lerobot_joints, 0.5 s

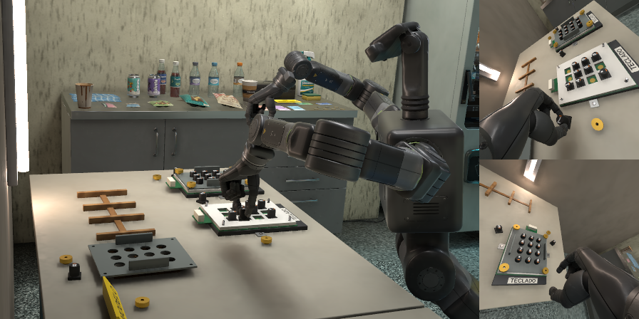R joints 142 80 -110 115 -94 78 -144, 450 -370 187, 0 0 -100, 100 0 0, 18, tips 15 24 124, 16 70 125, 6 44 74, -10 40 66, -22 39 60. L joints 126 54 -112 124 90 -55 29, 425 146 85, -8 9 -99, -74 67 12, 7, tips 15 -31 124, 15 -62 125, 7 -45 62, -10 -43 56, -22 -41 51. Torso joints 208. Base. Camera 273 1536 568, 12 -96 -25, -99 -14 6
{"right_j1.pos": 142.2, "right_j2.pos": 79.7, "right_j3.pos": -110.0, "right_j4.pos": 115.3, "right_j5.pos": -93.9, "right_j6.pos": 78.2, "right_j7.pos": -144.4, "right_grip.pos": 19, "right_thumb_x.pos": 14.8, "right_thumb_y.pos": 23.8, "right_thumb_z.pos": 124.0, "right_index_x.pos": 15.6, "right_index_y.pos": 70.3, "right_index_z.pos": 125.4, "right_middle_x.pos": 6.1, "right_middle_y.pos": 43.6, "right_middle_z.pos": 74.1, "right_ring_x.pos": -10.0, "right_ring_y.pos": 39.9, "right_ring_z.pos": 66.0, "right_little_x.pos": -21.6, "right_little_y.pos": 38.7, "right_little_z.pos": 59.8, "left_j1.pos": 126.1, "left_j2.pos": 53.9, "left_j3.pos": -112.0, "left_j4.pos": 123.9, "left_j5.pos": 90.2, "left_j6.pos": -55.3, "left_j7.pos": 28.8, "left_grip.pos": 7, "left_thumb_x.pos": 15.3, "left_thumb_y.pos": -31.1, "left_thumb_z.pos": 123.6, "left_index_x.pos": 15.4, "left_index_y.pos": -61.5, "left_index_z.pos": 125.1, "left_middle_x.pos": 6.8, "left_middle_y.pos": -44.9, "left_middle_z.pos": 62.4, "left_ring_x.pos": -10.1, "left_ring_y.pos": -42.6, "left_ring_z.pos": 55.7, "left_little_x.pos": -21.8, "left_little_y.pos": -41.4, "left_little_z.pos": 51.2, "t1.pos": 207.8, "forward.pos": 0.0, "left.pos": 0.0, "turn_left.pos": 0.0}

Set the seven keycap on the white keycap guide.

{"right_j1.pos": 142.1, "right_j2.pos": 79.7, "right_j3.pos": -110.1, "right_j4.pos": 115.3, "right_j5.pos": -93.9, "right_j6.pos": 78.1, "right_j7.pos": -144.4, "right_grip.pos": 19, "right_thumb_x.pos": 14.9, "right_thumb_y.pos": 23.7, "right_thumb_z.pos": 124.0, "right_index_x.pos": 15.5, "right_index_y.pos": 70.0, "right_index_z.pos": 125.3, "right_middle_x.pos": 6.1, "right_middle_y.pos": 43.7, "right_middle_z.pos": 74.4, "right_ring_x.pos": -10.2, "right_ring_y.pos": 40.5, "right_ring_z.pos": 65.5, "right_little_x.pos": -21.4, "right_little_y.pos": 38.6, "right_little_z.pos": 59.9, "left_j1.pos": 112.4, "left_j2.pos": 30.6, "left_j3.pos": -97.9, "left_j4.pos": 104.3, "left_j5.pos": 119.1, "left_j6.pos": -66.0, "left_j7.pos": -37.9, "left_grip.pos": 0, "left_thumb_x.pos": 16.0, "left_thumb_y.pos": -42.9, "left_thumb_z.pos": 120.4, "left_index_x.pos": 17.2, "left_index_y.pos": -49.0, "left_index_z.pos": 120.7, "left_middle_x.pos": 6.8, "left_middle_y.pos": -45.0, "left_middle_z.pos": 62.3, "left_ring_x.pos": -10.2, "left_ring_y.pos": -43.2, "left_ring_z.pos": 55.3, "left_little_x.pos": -21.2, "left_little_y.pos": -40.9, "left_little_z.pos": 51.3, "t1.pos": 208.8, "forward.pos": 0.1, "left.pos": -0.1, "turn_left.pos": 0.0}
